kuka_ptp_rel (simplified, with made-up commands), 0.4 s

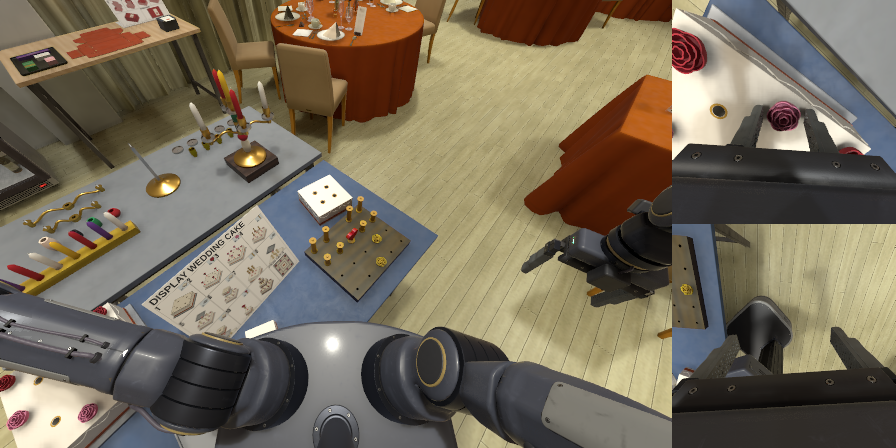R joints 13 -22 -22 114 -25 75 4, 198 -436 382, 0 0 -100, -57 -82 0, 110. L joints 73 53 -16 53 12 56 -6, 162 773 83, 0 0 -100, 98 -18 0, 49. Torso joints 579. Base. Head -2 56. Camera 42 0 829, 56 -2 -83, -3 -100 0

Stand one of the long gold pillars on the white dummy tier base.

L: PTP_REL {A1 -4.79, A2 -9.67, A3 -1.14, A4 11.77, A5 -1.86, A6 -1.82, A7 0.90}
